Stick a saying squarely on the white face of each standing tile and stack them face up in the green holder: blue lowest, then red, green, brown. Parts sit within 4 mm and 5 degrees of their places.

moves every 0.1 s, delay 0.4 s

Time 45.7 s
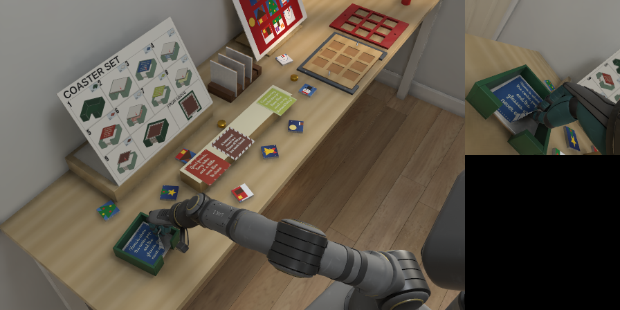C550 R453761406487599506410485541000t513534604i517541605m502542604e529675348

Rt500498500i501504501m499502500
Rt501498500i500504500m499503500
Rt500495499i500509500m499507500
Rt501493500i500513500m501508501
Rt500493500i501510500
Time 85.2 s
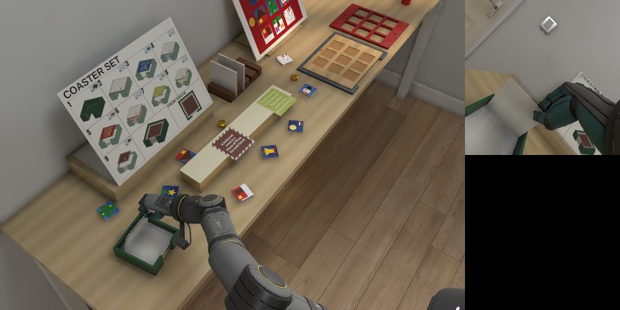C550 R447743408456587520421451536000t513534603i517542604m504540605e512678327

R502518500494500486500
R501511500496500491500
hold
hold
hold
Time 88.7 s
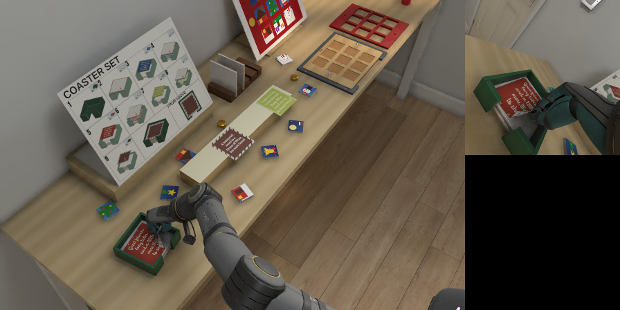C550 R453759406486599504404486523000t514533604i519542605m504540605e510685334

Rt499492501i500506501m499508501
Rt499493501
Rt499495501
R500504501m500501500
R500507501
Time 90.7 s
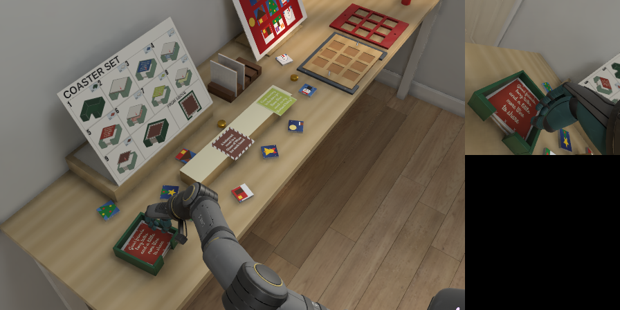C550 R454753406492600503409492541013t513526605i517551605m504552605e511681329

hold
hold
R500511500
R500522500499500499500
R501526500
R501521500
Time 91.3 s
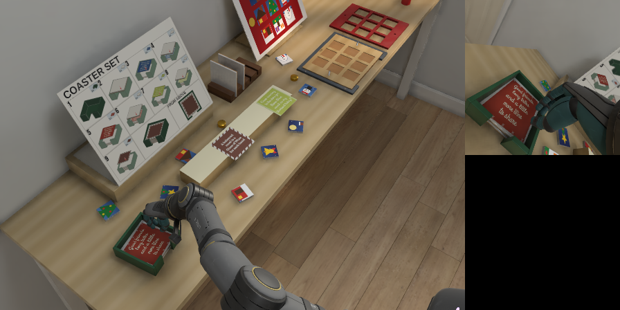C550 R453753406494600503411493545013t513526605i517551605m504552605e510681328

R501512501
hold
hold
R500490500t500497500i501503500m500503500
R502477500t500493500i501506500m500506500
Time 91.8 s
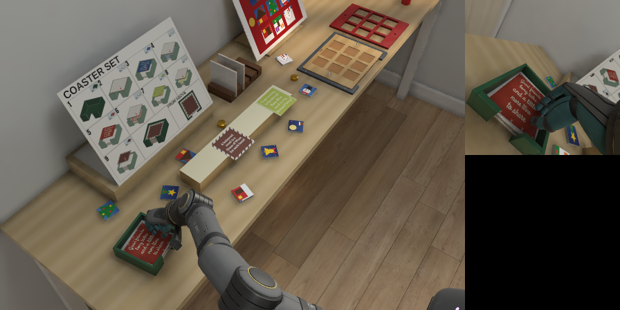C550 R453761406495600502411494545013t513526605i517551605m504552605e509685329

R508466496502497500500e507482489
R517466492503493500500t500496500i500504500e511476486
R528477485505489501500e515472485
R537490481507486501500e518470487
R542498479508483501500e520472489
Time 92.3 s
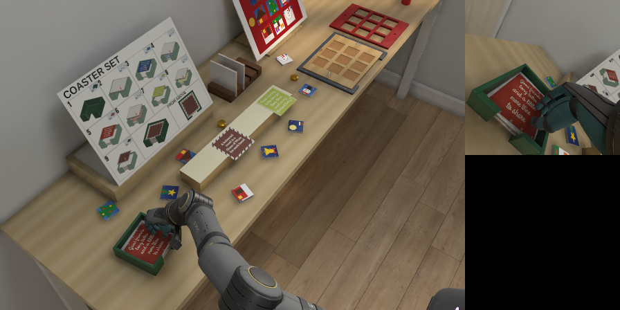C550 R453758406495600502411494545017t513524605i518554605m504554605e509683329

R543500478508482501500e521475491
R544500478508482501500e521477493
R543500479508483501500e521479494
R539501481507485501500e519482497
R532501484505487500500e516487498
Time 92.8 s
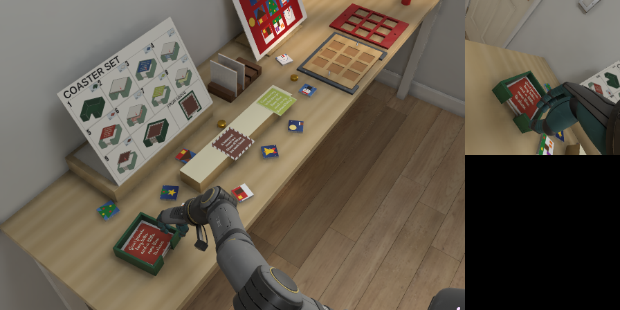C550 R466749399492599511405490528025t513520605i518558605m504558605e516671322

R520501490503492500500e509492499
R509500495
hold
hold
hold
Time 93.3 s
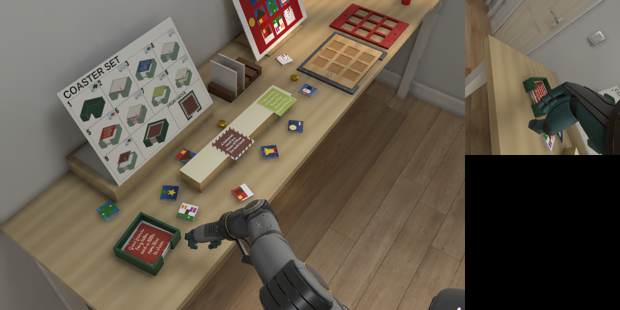C550 R484749390486597521401486501025t513520605i518558605m504558605e526661320

hold
B502497500
B505492500
B508485500
B512479500
R501500502 B516474501
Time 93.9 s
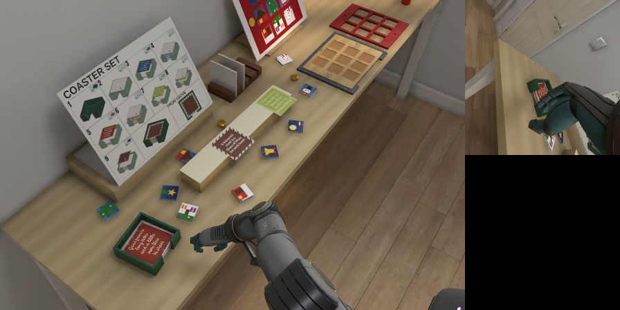C550 R487749388486597521401486498025t513520605i518558605m504558605e527660320

B519469501
B521463501
B524458500
B527454500
B530450501
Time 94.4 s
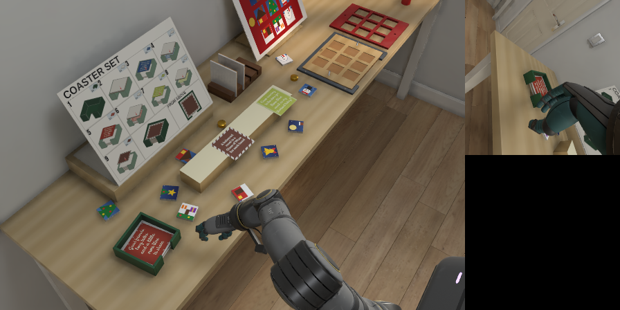C550 R490749398486597521401486498025t513520605i518558605m504558605e530661330

B531446501
B533444501
B535442501
B536439501
B536438501
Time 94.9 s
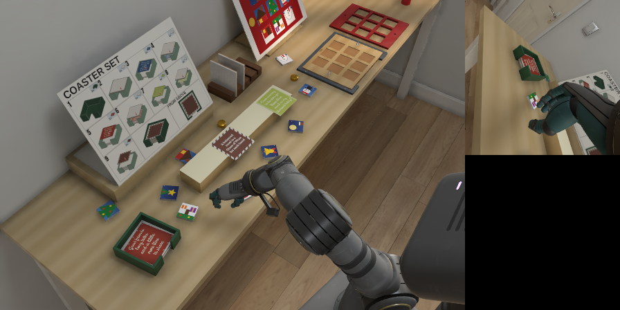C550 R498749424486597521401486498025t513520605i518558605m504558605e538661355

B536437501
B536437501
B536438501
B536440501
B535441501
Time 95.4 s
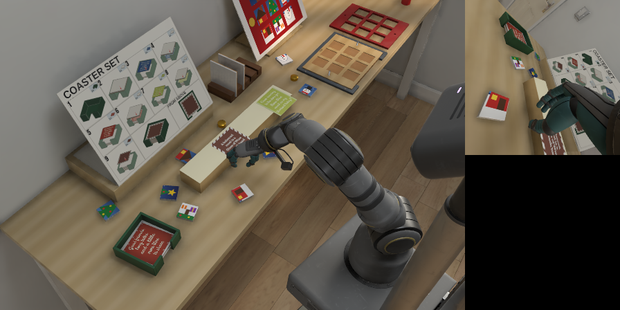C550 R509749459486597521401486497025t513520605i518558605m504558605e549661391

B533443501
B532446501
B530450501
B527454501
B525458501
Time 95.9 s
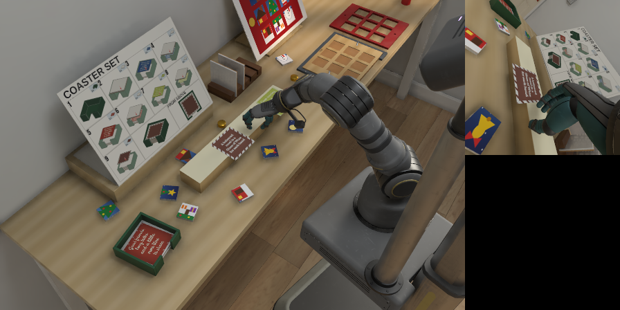C550 R520749496486597521401486497025t513520605i518558605m504558605e561661427

B522462501
B519467500
B516473500
B512479500
B509485500
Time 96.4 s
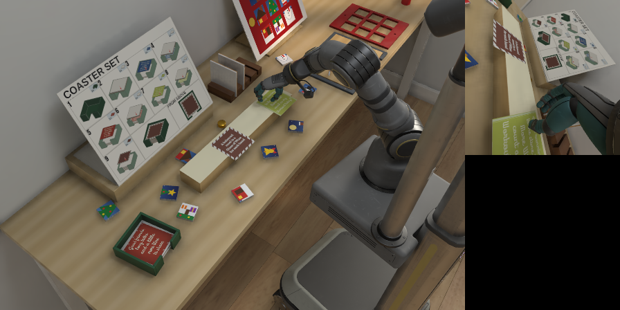C550 R529749525485597521401486497025t513520605i518558605m504558605e570661457

B505491500
hold
hold
hold
hold
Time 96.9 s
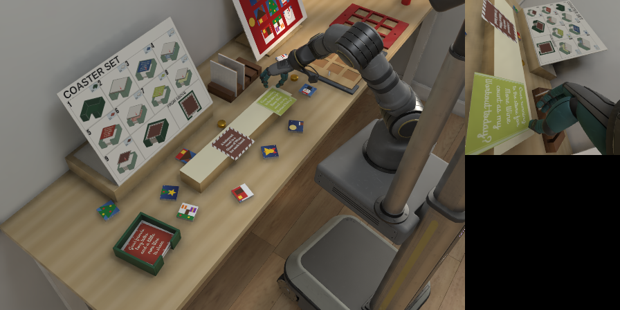C550 R533749540485597521401486497025t513520605i518558605m504558605e575661472

R499499501500499500500
R494494504503494501500
R488489507506487501500
R484485509508483501500
R483484510509481501500
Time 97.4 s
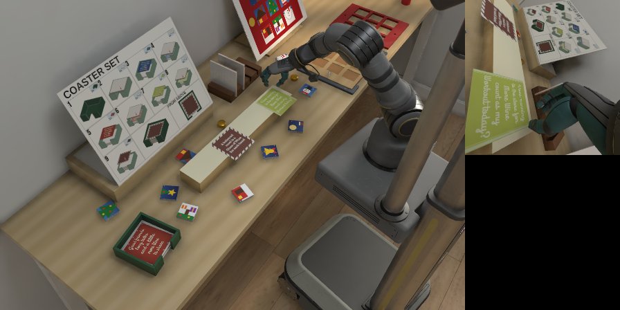C550 R534749541485597521401486497025t513520605i518558605m504558605e575661473

R482484510509481502500
R482484511509481502500
R483484511509482502500
R483484510510481502500
R482483510510481502500
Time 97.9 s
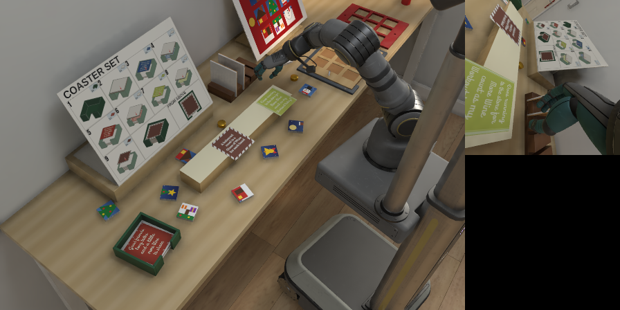C550 R527743544479594527405486473025t513520605i518558605m504558605e574662475

R482484510509481502500
R482484511509481502500
R482484512509481502500
R480486512509482502500
R479492513509483502500
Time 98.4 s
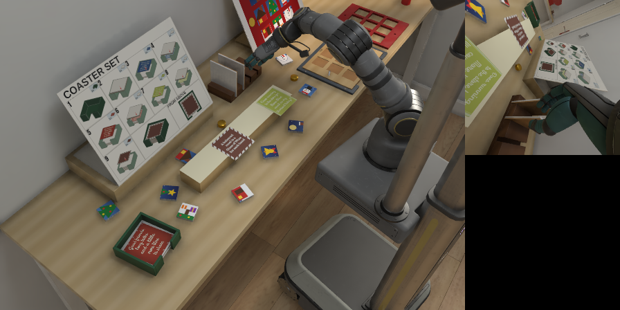C550 R518736549467588533418491443025t513520605i518558605m504558605e571665480

R480504513506488501500
R484514512503493501500e489522516
R490513508
hold
hold
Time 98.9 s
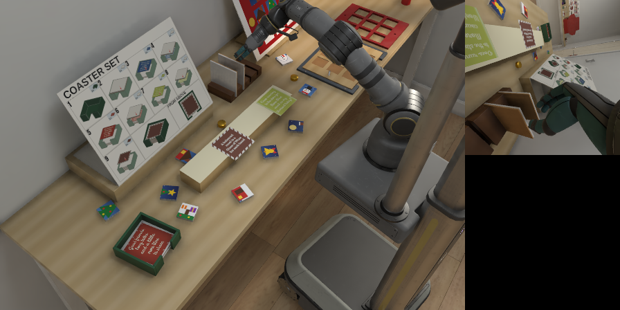C550 R508730555455583533439499421025t513520605i518558605m504558605e568671488

hold
hold
hold
hold
hold
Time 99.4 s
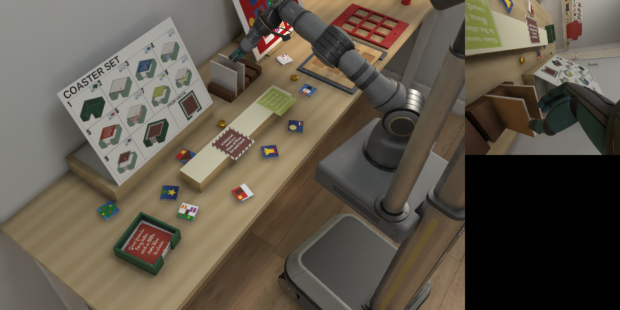C550 R505734557453582533442499418025t513520605i518558605m504558605e565677493

hold
R497505503501500500500
R493511506
R491515507
R492515506
R493514506
R493513506
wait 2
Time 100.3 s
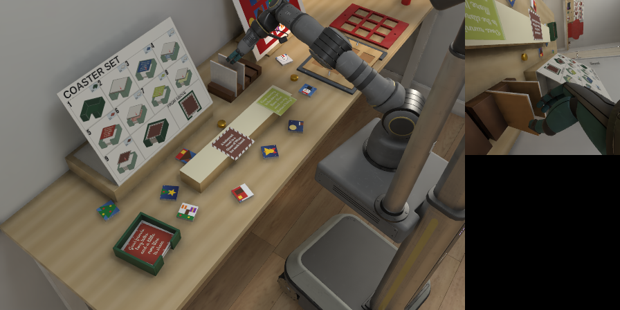C550 R502738559453582533442500418025t513520605i518558605m504558605e564679495

hold
hold
R500500501t500506500i500495500m500495500
hold
Rt500506500i500495500
Rt500505500i500495500m500495500
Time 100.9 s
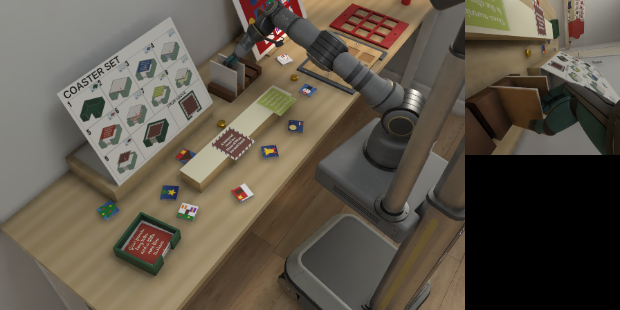C550 R500742561453582534442500419025t513520605i518558605m504558605e563683497

Rt500505500i500495500m500495500
Rt500505500i500495500m500495500
Rt500505500i500495500m500495500
Rt500505500i500495500m500495500
Rt500501500m500495500
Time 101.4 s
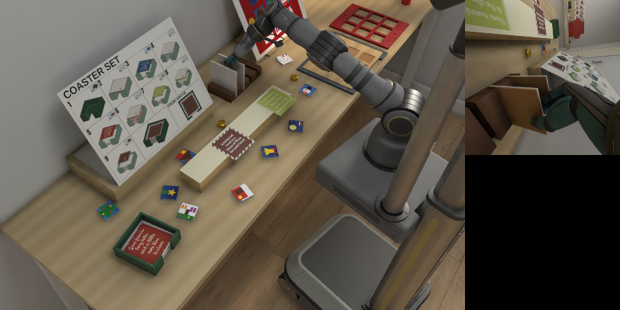C550 R500742561453582534442500419012t513527605i518551605m504552605e563684497

Rt501512495i499493497m500497498
Rt503524489i499487493m500494496
Rt504533482i498482490m500492494
R501499500t504530484
Ri497481491m501490495
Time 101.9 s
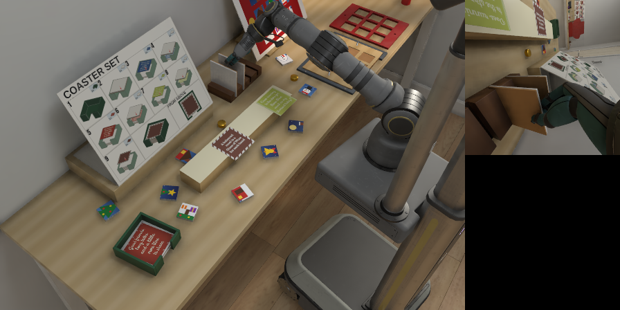C550 R500742561453582534442500419004t513529606i518546606m504546606e563684497

R501493500i497481490
R501482500
R501469500500501501500
R503460498499503502500
R506455496498507504500
R510451494497512506500
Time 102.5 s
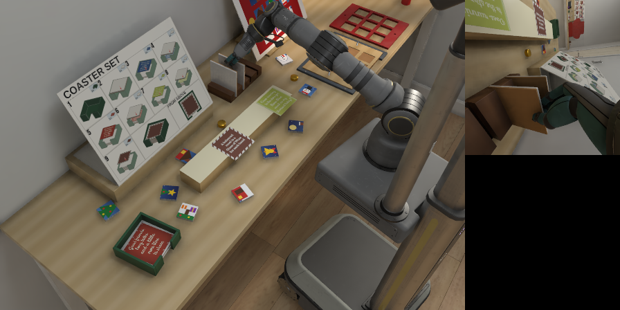C550 R500742561453582534442500419001t513533604i519546605m504547605e563683497

R512448492496515509500
R513447491496516510500
R513447491496517510500e522469470
R513447491496517509500
R512451491496516508500
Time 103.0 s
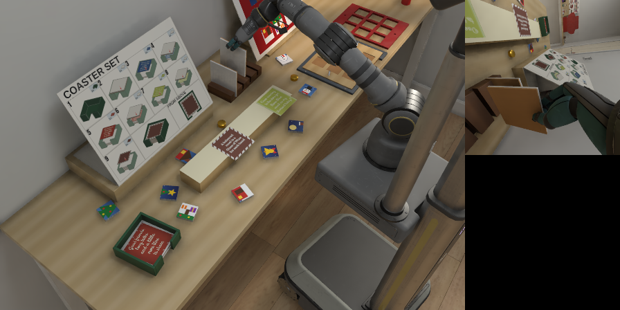C550 R501724560452580536435496424001t513533604i519546605m505547605e567674492

R510457493497514508500
R508470496498510506500
R504484498
hold
hold
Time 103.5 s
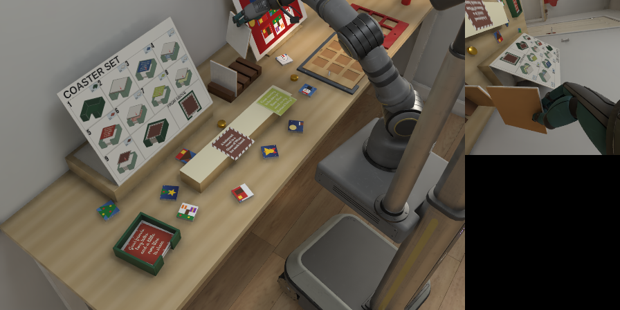C550 R507699555451575544419480445001t513533604i519546605m505547605e578659479

hold
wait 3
B498503500
B495508500
B492515500
B489521500
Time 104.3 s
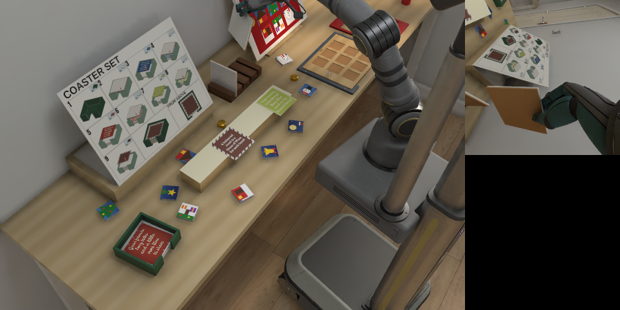C550 R509691554452573547416475452001t513533604i519546605m505547605e584655475

R500499499 B485526500
B482532501
B479537501
B477542500
B474547500
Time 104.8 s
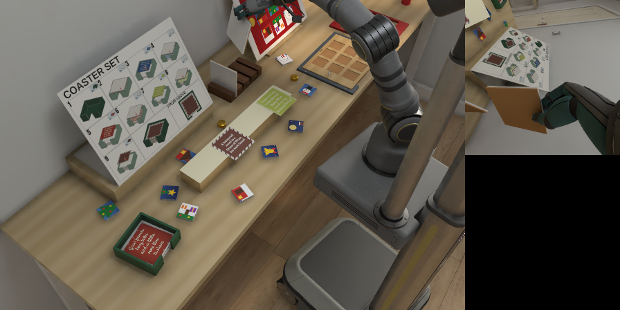C550 R507691548451573547416475452001t513533604i519546605m505547605e582655469

B472551501
B470554501
B468557500
B467559500
B466561501
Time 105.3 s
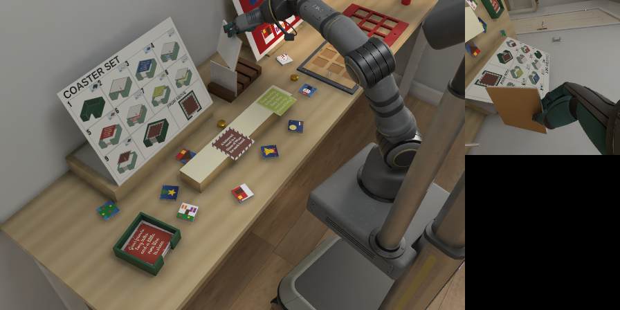C550 R499691525451574547416475452001t513533604i519546605m505547605e574655446

Rt504528485m500489494 B465563501
B465564501
B465563500
B465563500
B466562501
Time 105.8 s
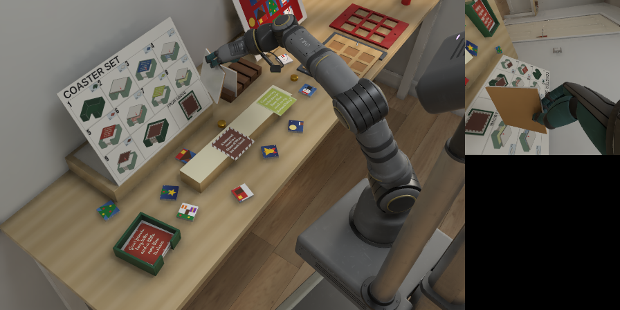C550 R488691490451573547416475452001t513533604i519546605m505547605e563655412

B467560501
R500499501499500500500 B468558501
B469555500
B471551500
B473547501
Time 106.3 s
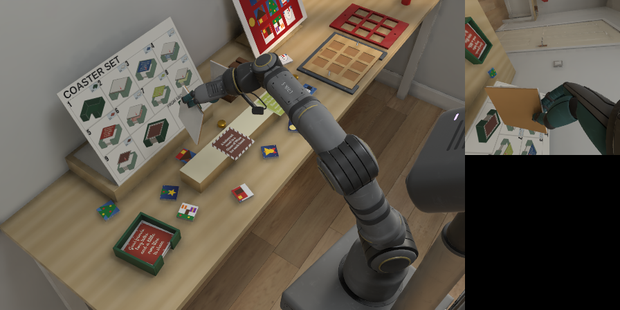C550 R475691452451573547416475452001t513533604i519546605m506547605e551655374

B476544501
R501500502 B478539500
B481534500
Rt505528485m498488493 B484528500
B488522500
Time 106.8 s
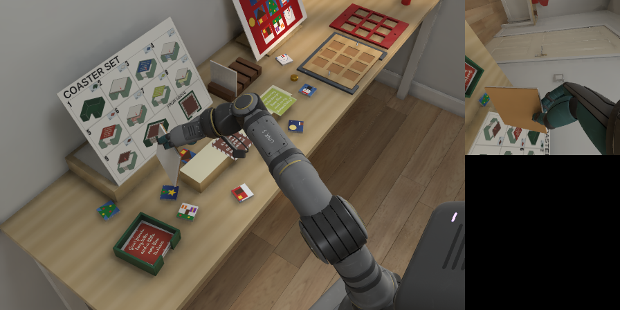C550 R465691420451574547416475451001t513533604i519546605m506547605e540655342

B491516500
Rm500490494 B494511500
hold
hold
hold
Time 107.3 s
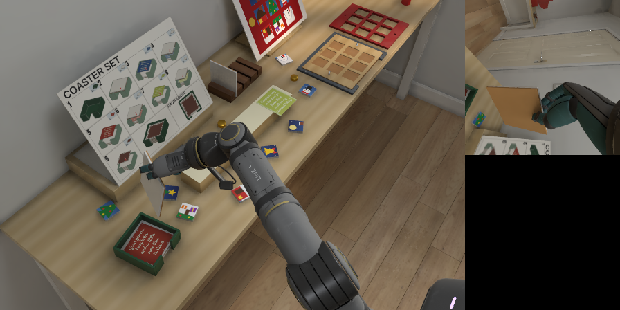C550 R459691401451574547416475451001t514533604i519546605m504546605e534655324

hold
hold
R498511501499506504500
R496523501497513508500
R494531500496517510500
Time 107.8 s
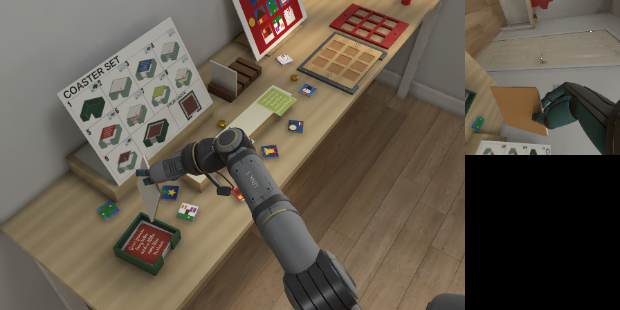C550 R458691399451574546416475452001t514533604i518546605m501546604e533655321

R495532500496519510500
R495533500496519510500
R495533501496519510500e489506489
R494534501496519510500t503529485i498480490m503491496e480511487
R494534501496519510500e475516484
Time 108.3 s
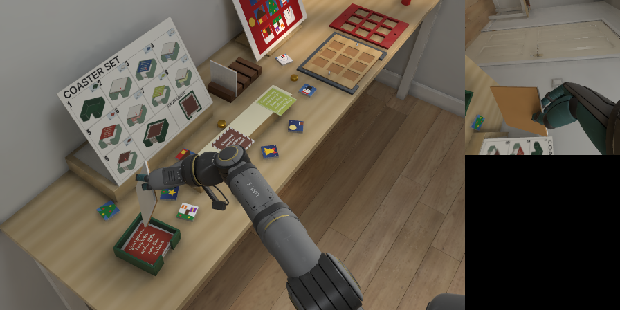C550 R456698399451571551413467464001t514533604i518546605m501546604e535654319

R494533501496519510500e472520483
R494532501496519510500e469525481
R494532501496519510500e468529479
R494532501496519511500e469534478
R494531501496518511500e471537478
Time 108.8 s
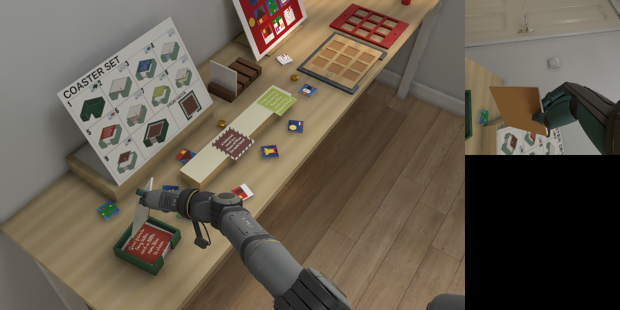C550 R454714399457568560413451493001t513533604i517546605m504546605e529658313

R494528500497516510500
R496518500498511506500
hold
R500501501
hold
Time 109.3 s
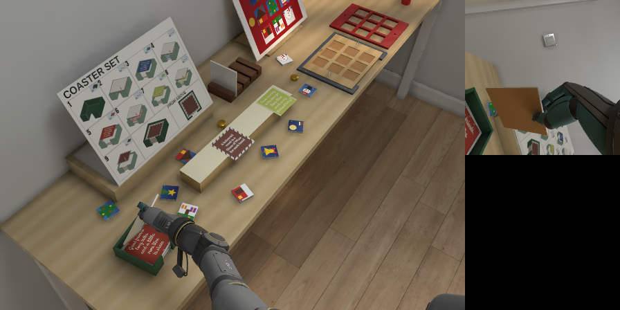C550 R451730400466566567425438522001t513533604i517546605m505547605e515672304

hold
R500504502499502501500t504528486m499489494
R500509503498503502500
R501512503499503501500
R501511503
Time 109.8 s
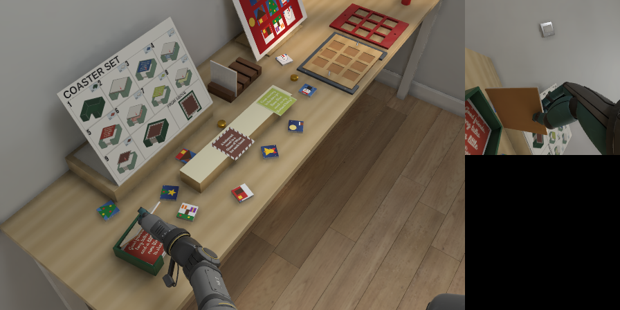C550 R450735400469565569430435530001t513533604i517546605m505547605e511678301

R499511502502502499500
R497511501503503499500
R493512498505504498500
R491512496506505497500
R492509496505504498500
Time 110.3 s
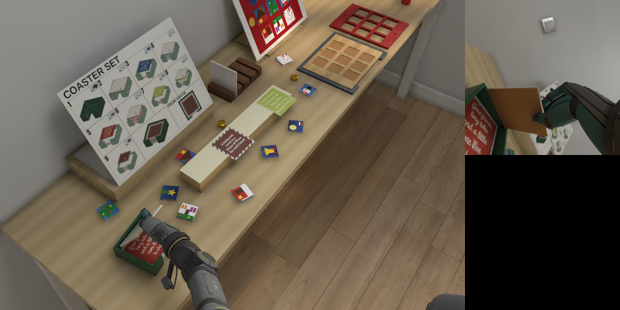C550 R450739401471566570432435533001t513533604i517546605m502546605e509681301

hold
R500501500501500500500
hold
hold
R501501501494497502500t503522490i499485493m502492496
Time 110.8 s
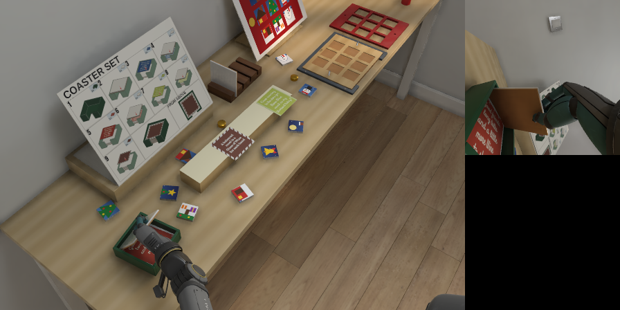C550 R447744400478561576432435533001t512532604i517546605m502547605e505692296

R503503501488494503500t501508498i500495498m501497499
R504505500484490502500t500499500i499501500m500501500
R504508500483488500500t499499500i496502500m499502500
R504510501482488499500t500499499i498502500m499503500
R505510501481489499500t501499499i499502500m499503500
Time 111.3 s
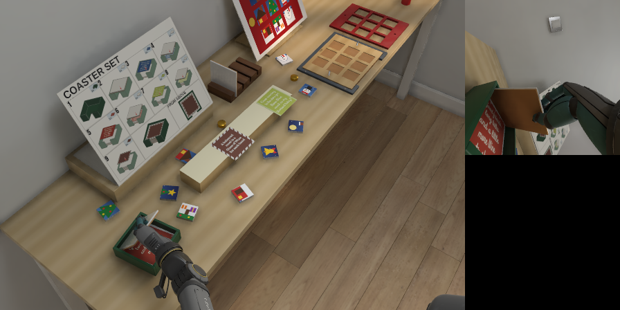C550 R447744400475564573432435534001t512532604i521545605m502546605e505692296

R505509501482490499500t501496499i499506500m500506500
R505509501483491499500t501489500i500512500m501511501
R504510501485492498500t501482499i500516500m501514500
R504510501487493498500t501481499m501512500
R503511501489495497500t501485499m501508500
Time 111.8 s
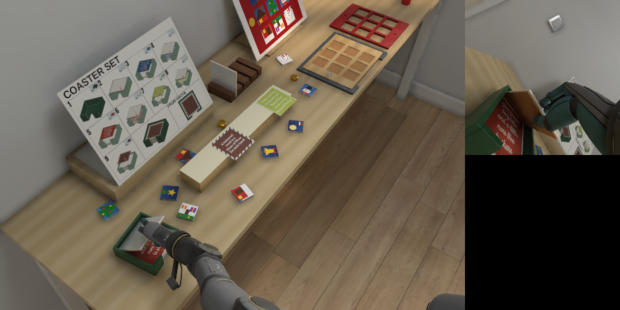C550 R449749399465580548426445538008t512528604i517548605m501549605e510676312

R503511501490496497500t500491499
R503511501491497497500
R504510500493498497500t499500500
R504509499496499498500t500503501
R505508498t500505501
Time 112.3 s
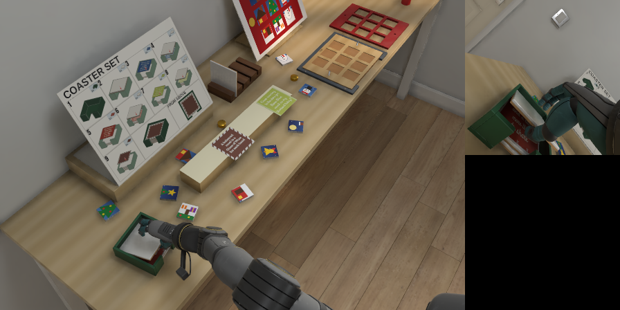C550 R450755398464590526420456541045t513507604i517565605m503565605e515671326

R506507497t500506501
R507505497t500507500
R509500496500500501500t500505500
R512493495501500503500e504494493
R516480493503500507500e509488490
